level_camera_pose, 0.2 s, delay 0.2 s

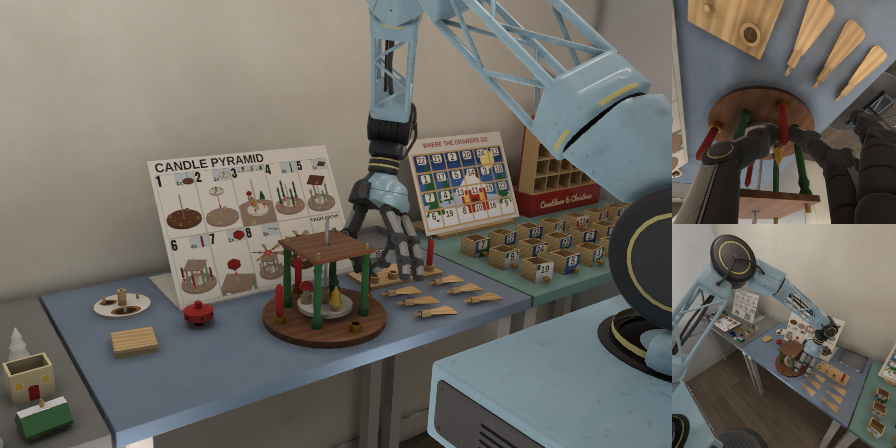R 75 439 1139, -13 94 -32, 84 -7 -54, 8, tips 0 -18 176, 30 95 176, 0 13 178, -30 94 176. Camera 534, 1 30 95, 100 -3 0
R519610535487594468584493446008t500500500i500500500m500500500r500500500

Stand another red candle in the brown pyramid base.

R519612535487594468584493446000t500511495m500482492
